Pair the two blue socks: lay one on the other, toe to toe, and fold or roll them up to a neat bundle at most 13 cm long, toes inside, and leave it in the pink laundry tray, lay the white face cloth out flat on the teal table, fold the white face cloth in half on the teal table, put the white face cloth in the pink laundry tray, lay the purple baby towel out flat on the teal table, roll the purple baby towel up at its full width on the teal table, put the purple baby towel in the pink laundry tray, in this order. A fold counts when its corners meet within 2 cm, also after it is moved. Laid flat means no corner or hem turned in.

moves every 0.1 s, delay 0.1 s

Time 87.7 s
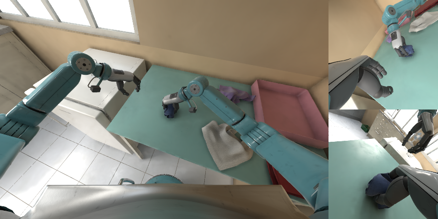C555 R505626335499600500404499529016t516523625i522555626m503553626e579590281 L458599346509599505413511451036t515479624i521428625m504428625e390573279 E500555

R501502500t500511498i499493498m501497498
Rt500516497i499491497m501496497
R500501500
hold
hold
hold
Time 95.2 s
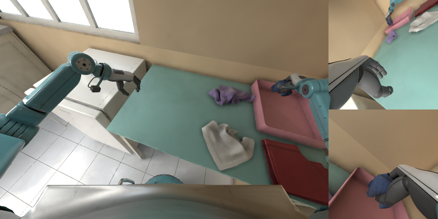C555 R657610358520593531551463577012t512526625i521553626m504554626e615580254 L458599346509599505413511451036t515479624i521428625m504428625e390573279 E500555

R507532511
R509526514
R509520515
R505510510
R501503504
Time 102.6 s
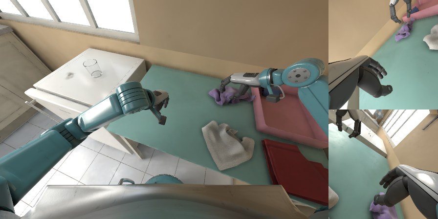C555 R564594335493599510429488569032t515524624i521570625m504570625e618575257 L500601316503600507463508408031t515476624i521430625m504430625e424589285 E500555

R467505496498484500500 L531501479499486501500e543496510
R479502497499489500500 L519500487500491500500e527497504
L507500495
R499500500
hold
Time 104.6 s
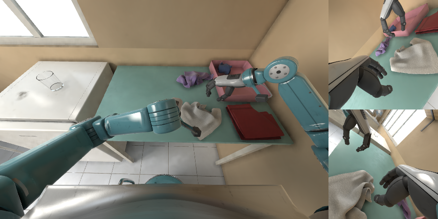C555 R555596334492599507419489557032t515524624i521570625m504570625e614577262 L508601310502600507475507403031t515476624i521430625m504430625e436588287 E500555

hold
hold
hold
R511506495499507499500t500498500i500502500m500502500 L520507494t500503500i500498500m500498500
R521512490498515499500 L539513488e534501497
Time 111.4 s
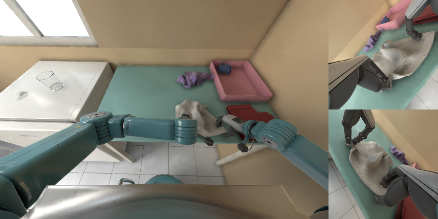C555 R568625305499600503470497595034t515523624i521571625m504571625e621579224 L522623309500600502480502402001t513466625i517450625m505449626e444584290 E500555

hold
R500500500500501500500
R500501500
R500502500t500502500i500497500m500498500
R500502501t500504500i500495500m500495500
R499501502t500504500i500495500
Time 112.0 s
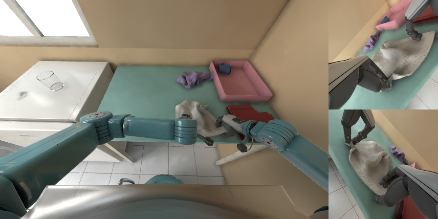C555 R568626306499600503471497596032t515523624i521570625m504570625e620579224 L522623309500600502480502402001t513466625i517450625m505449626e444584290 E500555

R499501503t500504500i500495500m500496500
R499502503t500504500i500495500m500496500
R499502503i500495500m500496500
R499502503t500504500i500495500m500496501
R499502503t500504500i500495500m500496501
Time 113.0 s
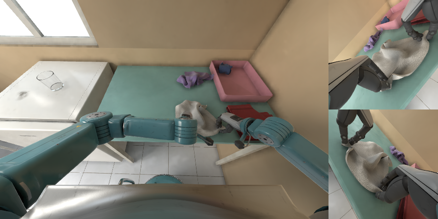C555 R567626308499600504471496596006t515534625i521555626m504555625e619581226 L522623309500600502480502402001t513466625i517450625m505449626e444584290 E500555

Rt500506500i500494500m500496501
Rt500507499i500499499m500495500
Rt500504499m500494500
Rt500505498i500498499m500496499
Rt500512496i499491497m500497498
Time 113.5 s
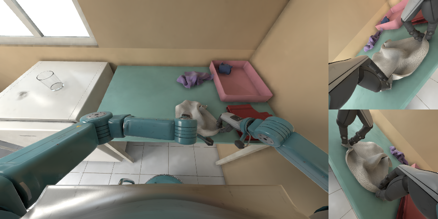C555 R567625308499600504471496596003t515534625i521555626m504551626e619581226 L522623309500600502480502402001t513466625i517450625m505449626e444584290 E500555

Rt501520494i499486496m500496497
R500500499t502525491i498483494m501494496 L499497501
R496482501 L496480507
R490462506 L492463514
R484453513 L486457518
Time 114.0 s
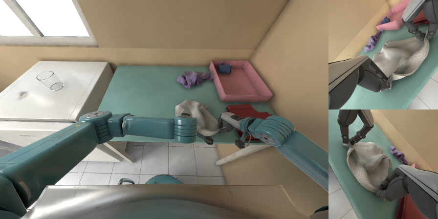C555 R565620309499600503471497596001t514535625i517552626m505551625e620580230 L520617311500600502480502402001t513466625i517450625m505449626e443581292 E500555

R481455520t504525491 L482460520e487479514
R478460528 L480465521e483476515
R477465533 L478469521e478470516
R476467535 L476471521e475464516
R475467536 L476470521e473460514
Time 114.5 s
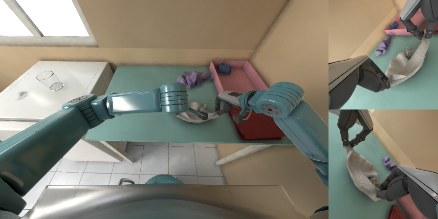C555 R555598322499600503471497596001t513535625i517552626m505551625e610584259 L510598321500600502480502402001t513466625i517450625m505449626e432567300 E500555

R475467536 L477471521e474462510
R476468536 L477471521
R476468536 L477472522
R476469536501500500500 L476473523
R476471537502501500500 L476475527501501500500
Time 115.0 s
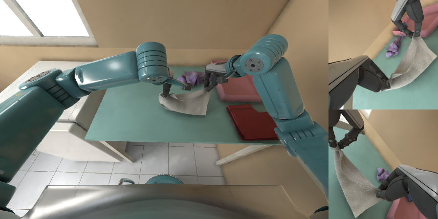C555 R541581342499600502471498596001t513535625i517552626m505551625e593576284 L498582333500600502480502402001t513466625i517450625m505449626e420552303 E500555

R477474537504502501500 L476477530503502501500
R478478537508504502500 L476480535508505502500
R479482536511507502500 L476483540512509503500
R480486535513508502500 L476486543513510504500
R480488536513508503500 L477489545513510503500
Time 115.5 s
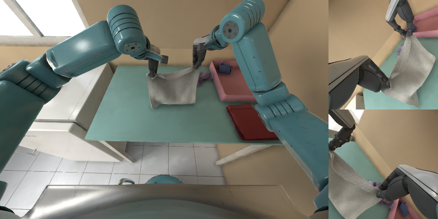C555 R529569362498599514478486597001t513535625i517552626m505551625e579568296 L485571352498599514470513405001t513466625i517450625m505449626e410548301 E500555

R481489536513509503500 L477490545513510503500
R480488536514509503500 L477490545512511503500
R480488536514508503500 L476490545513511503500
R480489536513508503500 L477490544513510503500
R480489536513508502500 L477490544513510503500
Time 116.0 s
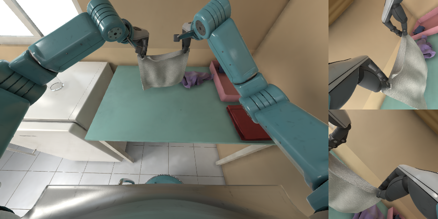C555 R518562382497593536494464593001t513536625i517552626m505552625e566564300 L472565378497593537451531418001t513466625i517450625m505449626e405547298 E500555

R480489537513508502500 L477490545513510504500
R481489537513508503500 L476490545513510504500
R482490534513507503500 L478491542512510503500
R489494521509505502500 L486495526508506502500i503515494
L496498509
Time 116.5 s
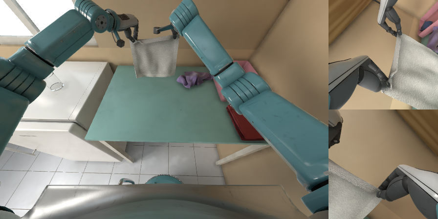C555 R508556401500583555508445583001t513536625i517553626m505552626e551557303 L460559401500583556436543436001t514465625i517449625m505449626e408545300 E500555

hold
R501501500
hold
hold
hold
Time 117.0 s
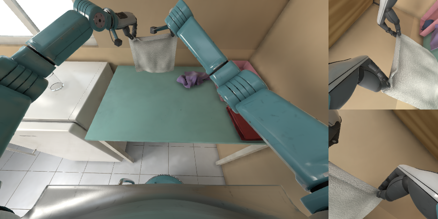C555 R508556402501582557509443582001t513536625i517553626m505552626e550557303 L460559402500582557436544437001t514465625i517449626m505449626e408545300 E500555

hold
hold
hold
hold
hold
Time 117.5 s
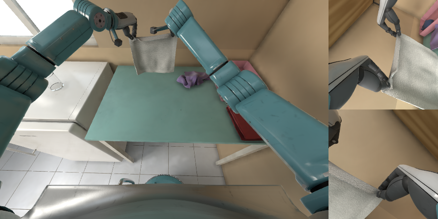C555 R508556402500582557509443582001t513536625i517553626m505552626e550557303 L460559402500582557436544437001t514465625i517449626m505449626e408545300 E500555

hold
hold
hold
hold
hold
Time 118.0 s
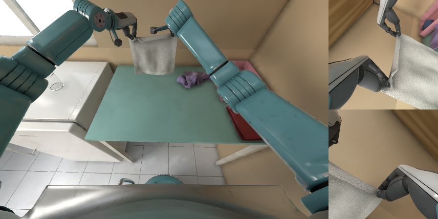C555 R508556402500582557509443582001t513536625i517553626m505552626e550557303 L460559402500582557436544437001t514465625i517449626m505449626e408545300 E500555

hold
hold
hold
hold
hold
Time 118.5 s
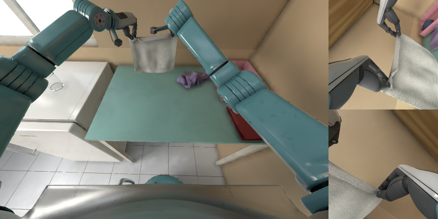C555 R508556402500582557509443582001t513536625i517553626m505552626e551557303 L460559402500582557436544437001t514465625i517449626m505449626e408545300 E500555

hold
hold
hold
hold
hold
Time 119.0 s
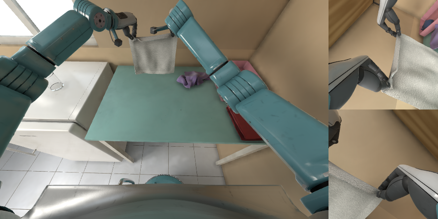C555 R508556402500582557509443582001t513536625i517553626m505552626e550557303 L460559402500582557436544437001t514465625i517449626m505449626e408545300 E500555

hold
hold
hold
hold
hold
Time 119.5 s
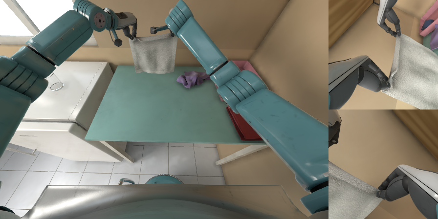C555 R508556402500582557509443582001t513536625i517553626m505552626e550557303 L460559402500582557436544437001t514465625i517449626m505449626e408545300 E500555

hold
hold
hold
hold
hold
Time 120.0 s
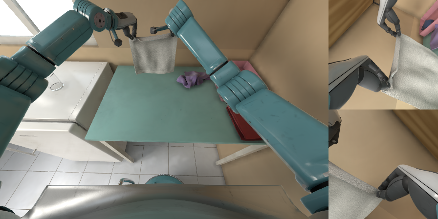C555 R508556402500582557509443582001t513536625i517553626m505552626e550557303 L460559402500582557436544437001t514465625i517449626m505449626e408545300 E500555

hold
hold
hold
hold
hold
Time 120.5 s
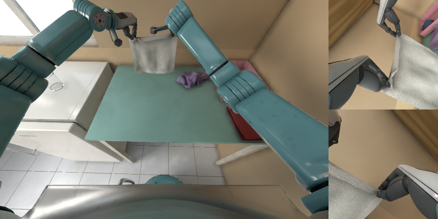C555 R508556402500582557509443582001t513536625i517553626m505552626e550557303 L460559402500582557436544437001t514465625i517449626m505449626e408545300 E500555

hold
hold
hold
hold
hold
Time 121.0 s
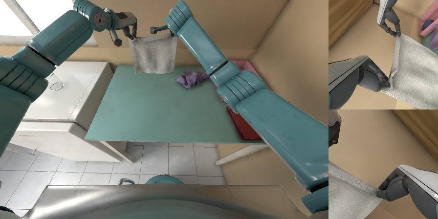C555 R508556402500582557509443582001t513536625i517553626m505552626e550557303 L460559402500582557436544437001t514465625i517449626m505449626e408545300 E500555

hold
hold
R501515486 L500513486
R501529471e520533490 L500526471e474516485
R502534463 L501530463
R501531461 L501528461
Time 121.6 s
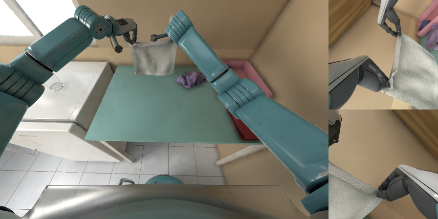C555 R508563394500582557509443582001t513536625i517553626m505552626e557568299 L460566394500582558436544437001t514465625i517449626m505449626e399551295 E500555

R501530459 L500528459
R501527458 L500527458
R500527458498500499500e514525482 L500526459498501499500
R500528459496500499500e512522483 L500526460496501499500
R500529461493500500500e508520484 L500527462492501498500
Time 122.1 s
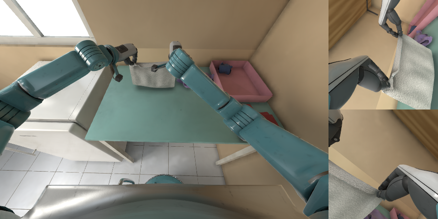C555 R508579372500583556508444583001t513536625i517553626m505552626e564584290 L460581372501583556436544437001t514465625i517449626m505449626e388562283 E500555

R500530462490501500500e505518485 L500528463488501498500
R500529462488501499500 L499528464487501497500
R500529462488500499500 L499528465487501497500
R500530462488500499500 L499528465487501497500
R500530463488500499500 L500528465487501497500
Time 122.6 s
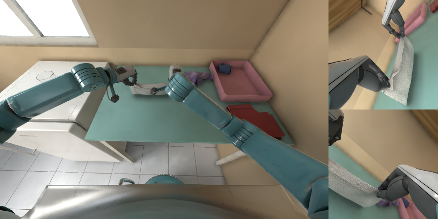C555 R508597348501593538509462592001t513536625i517552626m505552626e566593281 L460598350506593536437532429001t514465625i517449626m505449626e381564275 E500555

R500530463488500500500e502513484 L500528465487501497500
R500530463488501500500e503512484 L499527465487501498500
R501528463489501499500 L500526464488501498500
R500525463490500499500 L500524464489501499500
R500519465492500500500 L500519465492501501500
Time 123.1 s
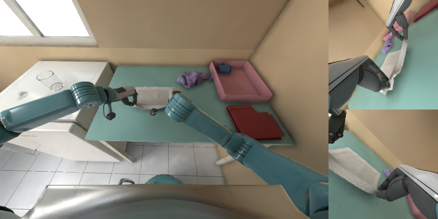C555 R508611330502598520509480598002t513535625i517552626m505552625e567601271 L460611332510598516437519425001t514465625i517449626m505449626e377566267 E500555

R499515468494500500500 L501515468495500502500e495500491
R499514477495500500500 L501514477496500502500
R499515487 L502515487497500502500
R498516499498500500500 L502516499
R498515508 L502515508
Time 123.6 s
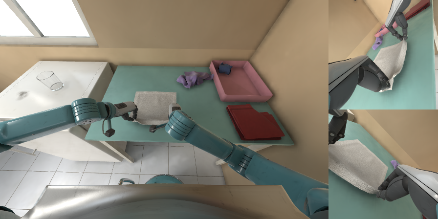C555 R508620317501599511509489599002t513535625i517552626m505552625e568604265 L460620319507599508436511424001t514465625i517449626m505450625e376568264 E500555

R499509508 L501509508
L501503503
R500500500
hold
Li503515494
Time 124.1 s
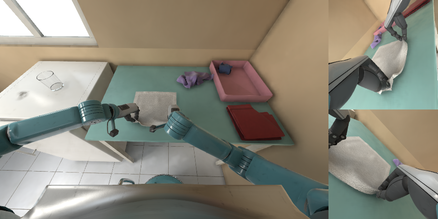C555 R507623319501599511509489599002t513535625i517552626m505552625e568604265 L461623321507599508436511424001t514465625i517449626m505450625e377570265 E500555

Rt504516494i503492496m499499498 Lt503483494i503508497m499501498
Rt503501498i503505499m499509500 Lt501498498i501493500m499490500
Rt502490499i503515500m499515500 Lt499509499i496483500m499487500
Rt501487500i502517501m500514500 Lt500512499i499482499m500487499
Ri502515500m500511500 Lt500512500i500485499m500488500
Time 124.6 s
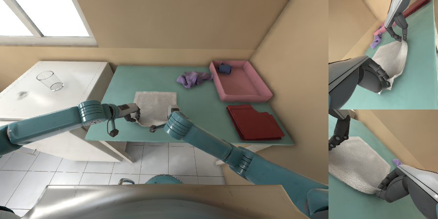C555 R507623319501599511509489599014t515532624i520560625m504562625e568604265 L461623321507599508436511424013t515468624i521440626m504439625e377570265 E500555

Rt500495500i501506499m500505500 Lt500506500i500494500m500493500
Ri500501499 Lt500501500
Ri500499500
hold
R500499499 L500498499
R502489495 L497489495
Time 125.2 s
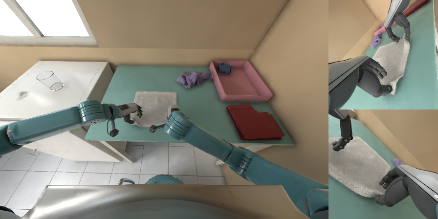C555 R507623319501599511509489599030t515524624i521569625m504570625e568604265 L461623321507599508436511424030t515476624i521430626m504430625e377569265 E500555

R504479492e501497506 L494479491499498501500
R504480492498498500500 L495480491498492501500
R502487495496497500500 L498487493497487502500
R502491497496497501500 L500491494497484502500
R501491497496496501500 L500491494497483502500
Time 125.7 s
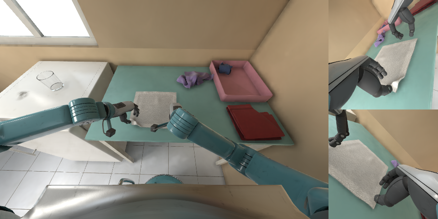C555 R509614316500600507505493600030t515524624i521569625m504570625e568603267 L459614317504600506449507414030t515476624i521430626m504430625e377568265 E500555

R501491496496496500500 L499491493497483502500
R501492497497496500500 L499492494497485502500
R501495498498498500500 L499495497498491502500
L500498499499497501500
hold
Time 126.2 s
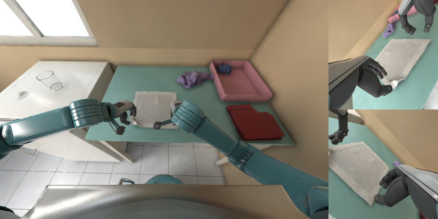C555 R509611314500600502500498600030t515524624i521569625m504570625e568602269 L458611315500600502468502405030t515476624i521430626m504430625e380571268 E500555

hold
L505507511505500498500t500502500i500499500m500499500
L509514520510500496500
L507518518510500496500
L502519511508500498500
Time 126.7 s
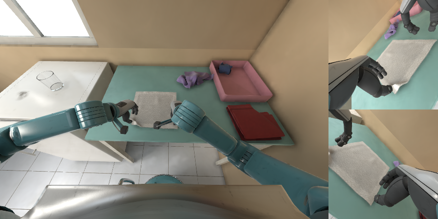C555 R509611314500600502501498600030t515524624i521569625m504570625e568602269 L461615320504599511469511406032t515477624i521430626m504430625e382575267 E500555

L498519502505500499500
L494517495e494500490
L491513492e492496490
L491508491
L492504490
